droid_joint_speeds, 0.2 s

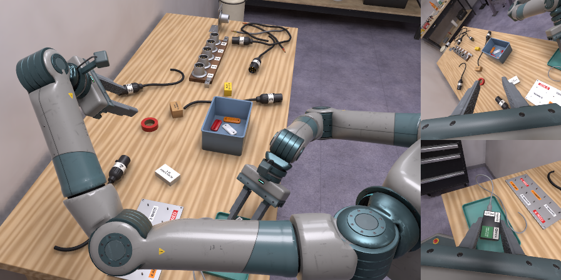R joints 64 -3 -76 118 -120 77 17, 348 280 58, -6 64 -77, 100 10 0, 45. L joints 81 53 -33 75 -74 103 -72, 663 392 340, 27 -67 -69, -91 5 -40, 59. Torso joints 589. Base. Camera -41 691 878, 58 -47 -67, -62 -79 2

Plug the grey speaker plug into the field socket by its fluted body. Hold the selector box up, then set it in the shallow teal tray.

[-0.11, 0.05, -0.10, -0.09, -0.06, -0.12, -0.16, 0.73, 0.00, 0.00, 0.00, 0.00, 0.00, 0.00, 0.00, 0.54, 0.000, 0.000, 0.000, 0.00]
